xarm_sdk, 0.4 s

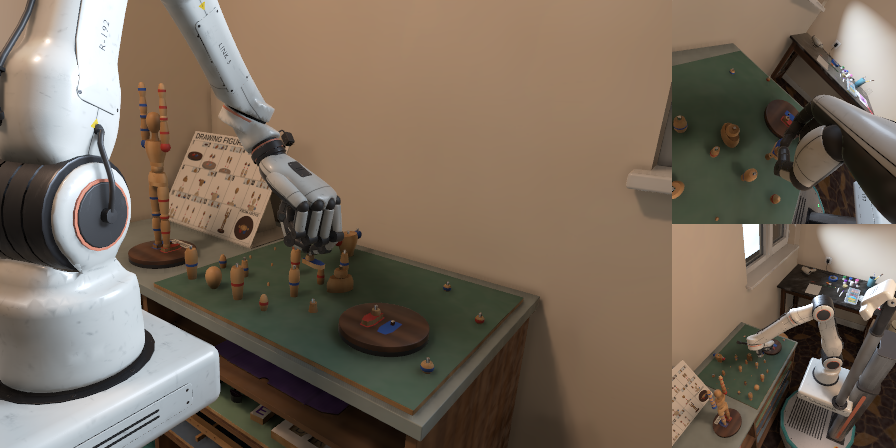R 508 17 117, -1 -1 -100, 11 -99 0, 0, tips 24 56 155, 26 75 157, 9 64 89, -14 61 80, -31 60 73. Base. Camera -158 -517 435, 78 56 -29, 59 -81 4
arm.set_servo_cartesian([507.6, 17.0, 117.4, 179.7, 0.8, 6.1])
arm.set_gripper_position(0)
arm.move_thumb(24.1, 55.9, 154.8)
arm.move_index(26.3, 75.5, 157.2)
arm.move_middle(9.4, 64.3, 89.1)
arm.move_ring(-14.2, 60.9, 80.1)
arm.move_little(-31.2, 59.6, 72.7)
base.move(0.0, 0.0, 0.0)

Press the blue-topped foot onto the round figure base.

arm.set_servo_cartesian([508.6, -22.9, 118.2, 179.1, 1.2, -10.6])
arm.set_gripper_position(3)
arm.move_thumb(25.3, 63.3, 150.8)
arm.move_index(27.3, 69.0, 153.7)
arm.move_middle(9.4, 64.3, 89.0)
arm.move_ring(-14.3, 61.2, 79.6)
arm.move_little(-30.7, 59.3, 73.2)
base.move(-0.2, 0.1, 0.0)
